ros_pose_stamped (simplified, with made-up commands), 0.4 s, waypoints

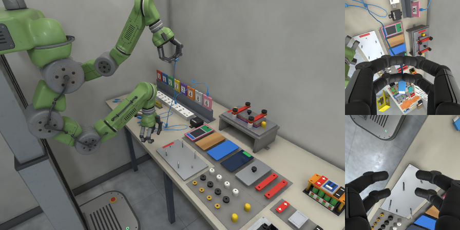R 371 -188 911, 0 -1 -100, 84 54 0, 45, tips 18 -31 131, 18 30 131, -18 31 131, -18 -30 131. L 554 -152 1251, 37 -26 -89, 89 -20 42, 0, tips 18 6 131, 18 -4 131, -18 -8 131, -18 7 131. Base. Camera 28 -934 1557, 45 71 -54, 83 -56 -5
right_pose: {position: {x: 0.3710, y: -0.1878, z: 0.9113}, orientation: {x: 0.482, y: 0.876, z: -0.002, w: 0.002}}
right_gripper: {position: 0.0451}
right_thumb: {thumb_x: 0.0185, thumb_y: -0.0308, thumb_z: 0.1308}
right_index: {index_x: 0.0184, index_y: 0.0303, index_z: 0.1309}
right_middle: {middle_x: -0.0184, middle_y: 0.0305, middle_z: 0.1308}
right_ring: {ring_x: -0.0184, ring_y: -0.0305, ring_z: 0.1308}
left_pose: {position: {x: 0.5536, y: -0.1520, z: 1.2512}, orientation: {x: 0.770, y: 0.595, z: 0.068, w: 0.219}}
left_gripper: {position: 0.0000}
left_thumb: {thumb_x: 0.0184, thumb_y: 0.0057, thumb_z: 0.1307}
left_index: {index_x: 0.0184, index_y: -0.0044, index_z: 0.1306}
left_middle: {middle_x: -0.0184, middle_y: -0.0075, middle_z: 0.1310}
left_ring: {ring_x: -0.0184, ring_y: 0.0070, ring_z: 0.1312}
base: {forward: 0.0000, left: 0.0000, turn_left: 0.000}

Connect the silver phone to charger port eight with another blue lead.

right_pose: {position: {x: 0.3712, y: -0.1874, z: 0.9114}, orientation: {x: 0.482, y: 0.876, z: -0.002, w: 0.002}}
right_gripper: {position: 0.0453}
right_thumb: {thumb_x: 0.0184, thumb_y: -0.0307, thumb_z: 0.1307}
right_index: {index_x: 0.0184, index_y: 0.0304, index_z: 0.1308}
right_middle: {middle_x: -0.0184, middle_y: 0.0306, middle_z: 0.1307}
right_ring: {ring_x: -0.0184, ring_y: -0.0306, ring_z: 0.1307}
left_pose: {position: {x: 0.5473, y: -0.1272, z: 1.1923}, orientation: {x: 0.741, y: 0.650, z: 0.043, w: 0.161}}
left_thumb: {thumb_x: 0.0184, thumb_y: -0.0026, thumb_z: 0.1249}
left_index: {index_x: 0.0184, index_y: 0.0088, index_z: 0.1221}
left_middle: {middle_x: -0.0184, middle_y: 0.0054, middle_z: 0.1226}
left_ring: {ring_x: -0.0184, ring_y: -0.0064, ring_z: 0.1227}
base: {forward: 0.0001, left: 0.0003, turn_left: -0.001}
